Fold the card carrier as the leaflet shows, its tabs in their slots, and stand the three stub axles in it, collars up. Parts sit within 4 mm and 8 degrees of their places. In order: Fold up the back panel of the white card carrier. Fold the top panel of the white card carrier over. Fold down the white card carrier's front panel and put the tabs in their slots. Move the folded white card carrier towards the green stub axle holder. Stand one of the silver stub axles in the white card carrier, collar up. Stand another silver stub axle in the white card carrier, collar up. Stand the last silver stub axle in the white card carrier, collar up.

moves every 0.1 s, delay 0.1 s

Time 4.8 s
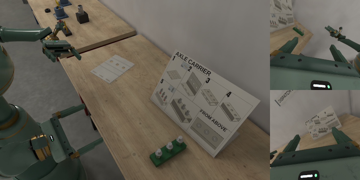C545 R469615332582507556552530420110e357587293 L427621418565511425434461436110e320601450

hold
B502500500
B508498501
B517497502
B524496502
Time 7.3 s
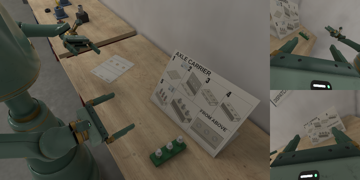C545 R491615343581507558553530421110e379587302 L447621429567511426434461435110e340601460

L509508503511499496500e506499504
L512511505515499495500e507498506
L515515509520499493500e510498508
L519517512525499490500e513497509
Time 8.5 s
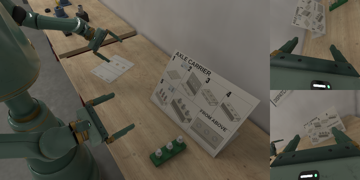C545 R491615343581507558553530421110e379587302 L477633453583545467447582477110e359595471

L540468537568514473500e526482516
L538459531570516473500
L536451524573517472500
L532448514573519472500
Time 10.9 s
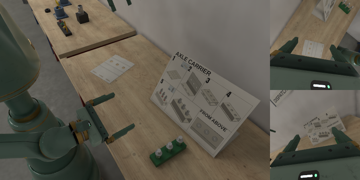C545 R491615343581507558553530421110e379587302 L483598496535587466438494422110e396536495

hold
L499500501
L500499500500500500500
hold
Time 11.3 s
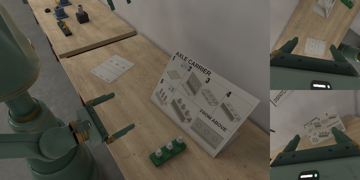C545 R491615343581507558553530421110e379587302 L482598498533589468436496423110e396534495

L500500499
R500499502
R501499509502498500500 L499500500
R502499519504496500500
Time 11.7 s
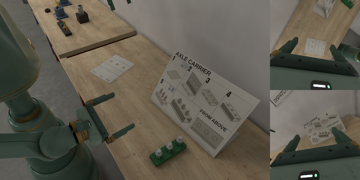C545 R491615344581507558554531421110e379587302 L482598498533589468436496423110e396534495

R504499531506495500500
R504497543509492500500
R504494554511490499500
R503490564512487499500
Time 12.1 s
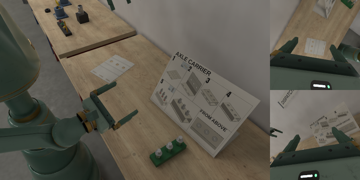C545 R493614359575500566561539431110e384591305 L482597498533589468436496423110e396534495

R500484574512484499500
R496479581513481498500
R491472589513479497500
R485466592512477496500
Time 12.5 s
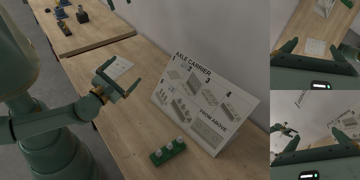C545 R493607391558484580576548455110e397598313 L482597498533589468436496423110e396534495

R476462592511474495500
R467458591509471494500
R459458585506470492500
R452460578503470490500
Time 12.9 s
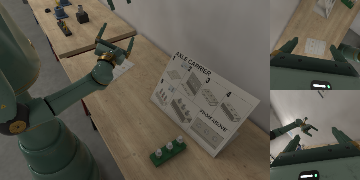C545 R482591430523467592589545494110e417603327 L482598498533589468436496423110e396534495

R445464570501469488500
R442471560498469486500e558483533
R443481549494471484500e558476531
R448492539491473482500e555471530
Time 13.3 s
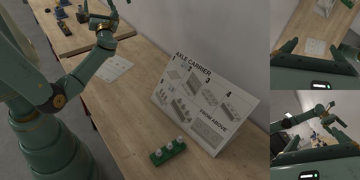C545 R460577459476466591589529535110e439600342 L482598499533589468436496423110e396534495

R455502528489476481500e551467528
R465511519487478479500e548462525
R476518512485481478500e544459523
R489523506484485478500e539457520
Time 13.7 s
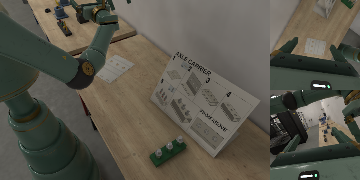C545 R442578470440492580579513560110e460587354 L482597498533589468436496423110e396534495

R502526500483489478500e535456516
R514526496483491479500e530455514
R523524494484494480500e525457512
R529520492486496481500e521460509
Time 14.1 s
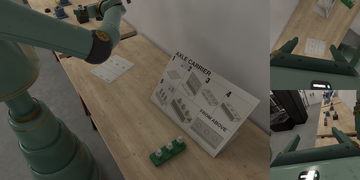C545 R444589471431529567571506570110e474569362 L482598498533589468436496423110e396534495

R532516491487498482500e517463506
R534511490488500484500e514467505
R533507490490501487500e511471503
R529505491492501489500e508476502
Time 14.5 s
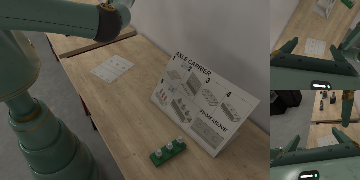C545 R457596467440556558570502571110e481554364 L482598498533589468436496423110e396534495

R523503493494501491500e506481502
R517501495495501494500e503487501
R509500497497501497500e502492501
hold
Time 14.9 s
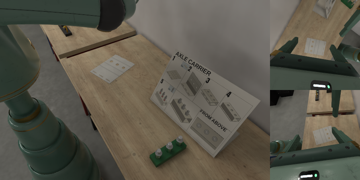C545 R466597464447566553572500570110e484546365 L482597499533589468436496423110e396534495

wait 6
R499499499
hold
hold
hold
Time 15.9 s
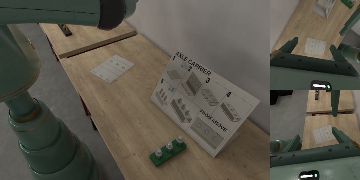C545 R467597464448567553572500570110e484545365 L482598498533589468436496423110e396534495

R499500500500500499460
R499500500500500499460 L499499499501500500500
R499500500500500500460
R500499500500500500460
R500499500500500500460
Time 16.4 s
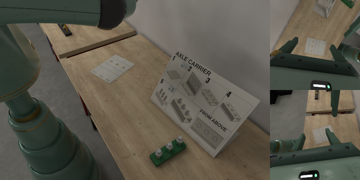C545 R466597464448567553572500570068e484545365 L482597498533589469436497423110e396534495

R500499499500500500485
R499500499
hold
hold
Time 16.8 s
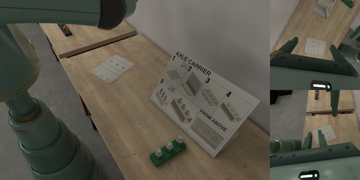C545 R467597464448567553572500570022e484545365 L482597498533589469436497423110e396534495

hold
R500500500
R500503500 L500503499
R499507500e500510500 L500507499e500509500
R499511500e500516499 L500511500e499515501
R500515499e501519499 L499515500e499518502
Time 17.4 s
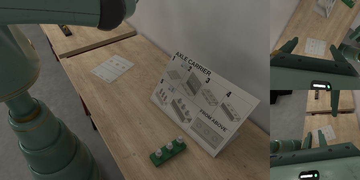C545 R466599464448567553572500570022e484547365 L482599498533589469436497423110e396536495

R500517500e501520499 L500517500e499519502
R500522500e501523500 L499522500e500522502
R500525500e500526500 L499525500e500524501
R500525500e500525500 L500525500e501524501
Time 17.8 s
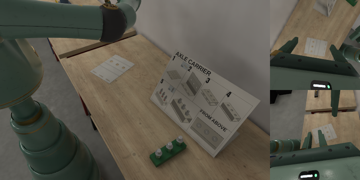C545 R467607464448567553572500570022e484556365 L482607498533589469436497423110e396544496

R499523500e501524500 L500523499e500523501
R499522499e502522499 L500521499e500522502
R500520499e502521499 L500520500e500520503
R500521499e502522499 L499521500e499521503
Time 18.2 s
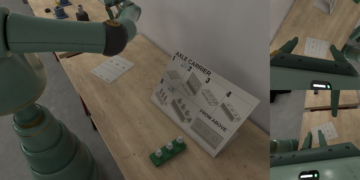C545 R467617464448567553572500570022e485566365 L482617498533589469436497423110e396554497

R500520500e502521500 L499519500e499520503
R499519500e502521500 L499519500e500520503
R499518500e502520500 L500519500e500519503
R499519499e503520499 L500519499e500519503
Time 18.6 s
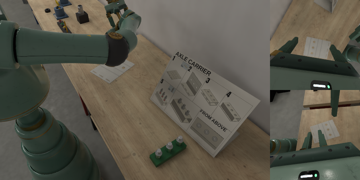C545 R467626464448567553572500570022e485575365 L482626498533589469436497423110e395563498

R500519499e503520499 L499519499e499520504
R500518500e503520500 L499517500e499519504
R500518500e503520500 L499518500e500519504
R499519500e503520500 L500519500e500519504
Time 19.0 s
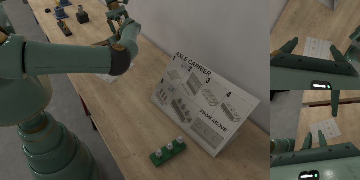C545 R467634464448567553572500570022e486583364 L482634498533589469436497423110e395571500

R499519500e503521500 L500520499e500520504
R500519500e503521500 L500519499e500520504
R500518500e504520500 L500517500e500519505
R500519500e504521499 L500519500e500520505
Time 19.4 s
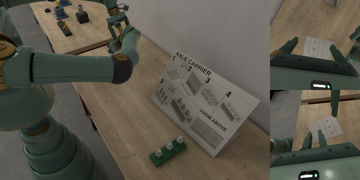C545 R467642464448567553572500570022e488592364 L482643498533589469436497423110e395579501

R499520499e504522499 L499520500e499521505
R500518499e504520499 L499518500499500500500e499519505
R500518500e504520500 L499517500e500519505
R499519500e504521500 L500520499e500520505
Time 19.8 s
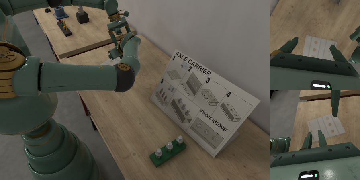C545 R467651464448567553572500570022e489601364 L482651499533589469436497423110e394587504

R499519500e505521500 L500520499e500520506
R500520499e505522500 L499520499e499521507
R500521499e505523500 L499519500e499521507
R499520500e505522500 L500519500e500521506
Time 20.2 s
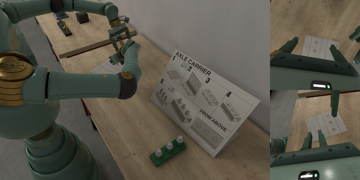C545 R467659464448567553572500570022e491610364 L482659498533589468436496423110e394596506

R499520500e505522500 L500520500e500522506
R500520500e505523500 L500521500e500522506
R500520500e505523500 L499520500e499521507
R500519500e506522500 L499519499e499520507
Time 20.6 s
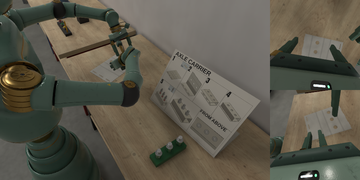C545 R467668464448567553572500570022e493619364 L482668498533589468436496423110e394605509

R499519499e506522499 L499518499e499521507
R499518499e506522499 L500518500e500521507
R499516500e507521500 L500516500e500519508
R500513500e507519500 L499513499e499517508
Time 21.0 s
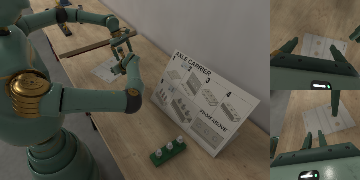C545 R466676464448567553572500570022e496629363 L482676498533589469436496423110e393614512

R500509500e505514499 L499508500e499513506
R499504499e502508500 L500504499e499508503
L499500499
L499500499501500500500
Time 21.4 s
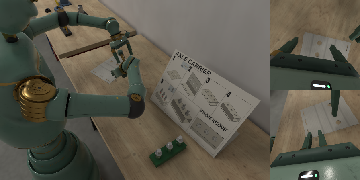C545 R467680464448567553572500570022e498635363 L482680498533589468436496423110e393619515

hold
hold
hold
R495506502501500501500 L501506499499500500500
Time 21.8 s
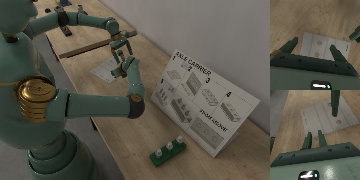C545 R467680464448567553572500570022e498635363 L482680498533589469436497423110e393619515

R491513505502499501500 L504513497
R487519508503499502500 L506521496499500500500
R486522509503500503500 L507525495499500501500
R489520507 L504521496
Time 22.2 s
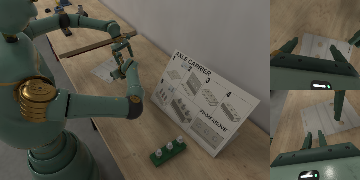C545 R463685466447565554571500570022e496639365 L484685497533589468436496423110e395622513

R494516503 L502514497
R497512501 L499510499
R499509500 L499507499
R500507499500500500500 L499505500
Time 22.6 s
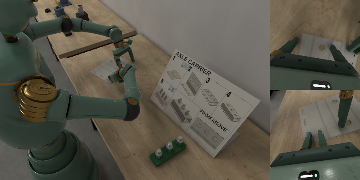C545 R460691468446563556571500570022e493644367 L485692496532589468436495423110e397626511

hold
hold
L497503496
R501506499 L495502494
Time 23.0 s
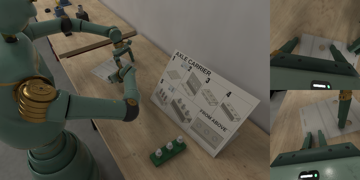C545 R460691468445562556571500570022e493644367 L485692496533589468436497423110e397626511

L495502493
L496501495
L497498497
L498496498
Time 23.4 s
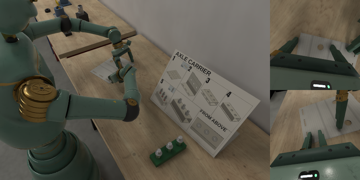C545 R460691468445562556571500570022e493644366 L484692495533589469436497423110e396626512

R500505499 L500496500
L502498502
L503502502
L501505501
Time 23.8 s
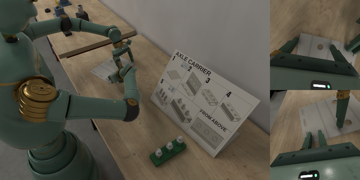C545 R460691468445562556571500570022e493644366 L484691495532589468436495423110e396626511

L498505498
L496503496
L496502495
hold
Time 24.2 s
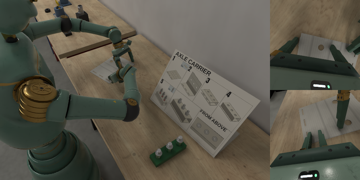C545 R460691468445562556571500570022e493644367 L484692495533589468436496423110e396626511

L498498497
L498494497
L497488496
L497484496
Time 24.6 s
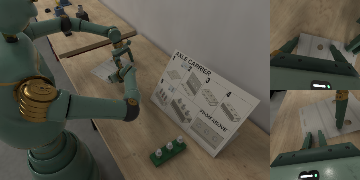C545 R460691468445562556571500570022e493644367 L484691495533589468436496423110e395625512

L496481494
L495480493
L492478490
L490476487
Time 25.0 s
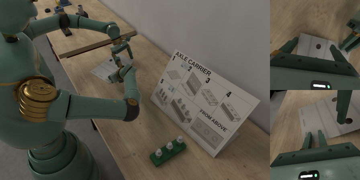C545 R460691468445562556571500570022e493644367 L483684494533589469436496423110e394621514

L487476483
L485478481
L485484481500500499500
L487489483502501498500
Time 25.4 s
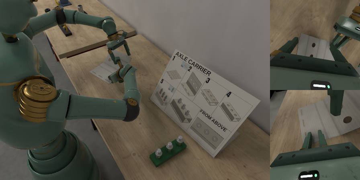C545 R460691468445562556571500570022e493644367 L478674488533589469437497423110e389616517

L492494489502501498500
hold
L499500499
L499500500499500501500
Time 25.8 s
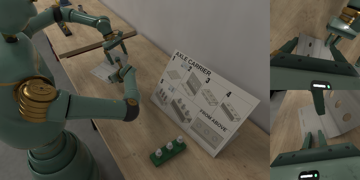C545 R460691468445562556571500570022e493644367 L475671484536589471436501423110e386614518

hold
hold
L500500500500500500460
L500500500500500500460
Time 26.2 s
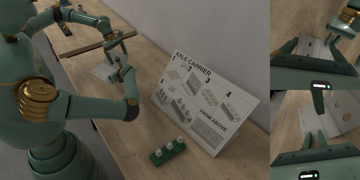C545 R460691468445562556571500570022e493644367 L475671484535589471436500423110e386614518

L500500500500500500460
L500500500500500500460
L500500500500500500460
L500501500500500500465
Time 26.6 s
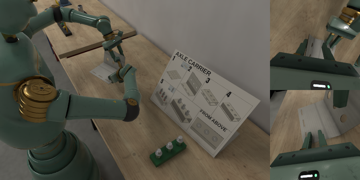C545 R460691468445562556571500570022e493644367 L475671484535589471436500423036e386614518

hold
hold
hold
hold
L499498499502500499500
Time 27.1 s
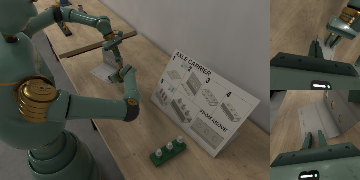C545 R460691468445562556571500570022e493644367 L475671484535589471436500423002e386614518

L498496497505500497500
L496493496508500494500
L495491494511499491500
L495490493513499490500
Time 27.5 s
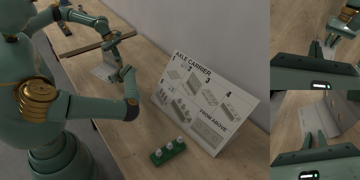C545 R460691468445562556571500570022e493644367 L474669483540589476437508423002e384613519

L495489492514500490500
L495492492514500489500
L494495493513500489500
L494496493513500489500
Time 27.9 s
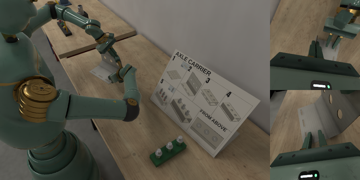C545 R460691468445562556571500570022e493644367 L471666480553584494440533427002e381610520

L493496491513500490500
L489494484
L484493479
L485494479498500502500
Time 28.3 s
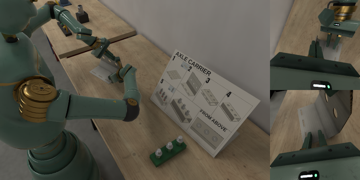C545 R460691468445562556571500570022e493644367 L468664475564577506446551433002e381609521

L488495484496500503500
L493495491497500502500
R500506499
hold
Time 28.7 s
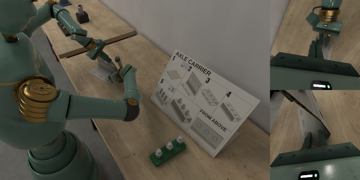C545 R460691468445562556571500570022e493644366 L463663469562579504444547431002e381608520

L500498499
hold
hold
L502499503498499501540e499497500
L505500508496499502540e496497501
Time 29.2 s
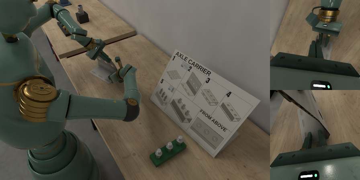C545 R460691468445562556571500570022e493644366 L463663469561579504444546431002e382608520

L508500513493499505540
L510499517491499507540
L512486522492500506540
L513473528495500504523
